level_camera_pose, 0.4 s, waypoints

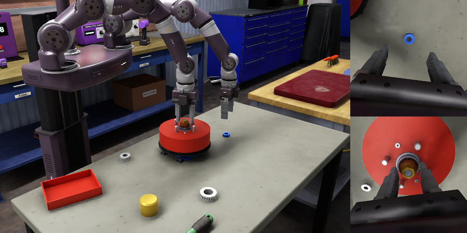R 35 525 1190, -1 100 0, 97 1 -23, 44. L 223 553 1323, 1 100 0, 39 0 92, 80. Base. Camera 668, 0 40 92, 100 1 0
R509631548499600500597501477044 L556638581501600500539500592080 B500500500

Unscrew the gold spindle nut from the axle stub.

R509631547499600500597501477004
